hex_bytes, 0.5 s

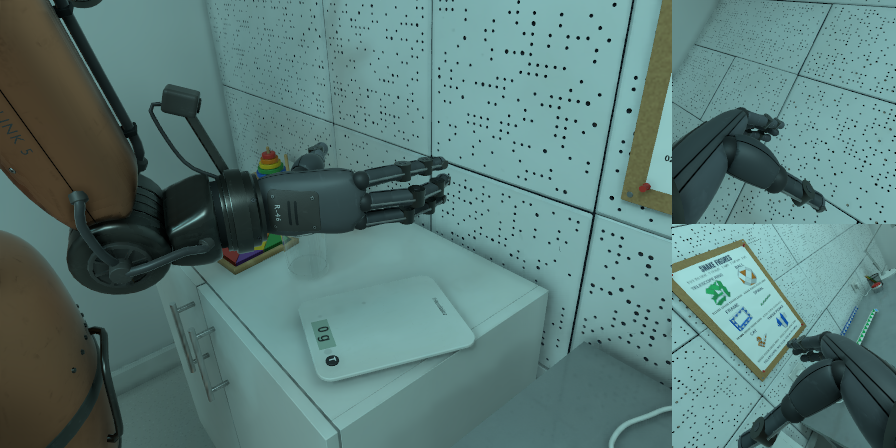R 23 164 409, 58 3 81, 81 2 -58, 81, tips 12 -22 98, 19 97 101, 3 99 103, -11 98 99. L -156 -61 825, 100 -2 9, 9 40 -91, 81, tips 13 10 103, 18 -89 104, 3 -89 105, -11 -90 102. Camera 1289, -4 48 87, 100 9 0

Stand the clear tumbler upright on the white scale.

582496B718044CB7D7000800800800800800800800800800800800800800800800800800800000800800800800800800800800800800800800
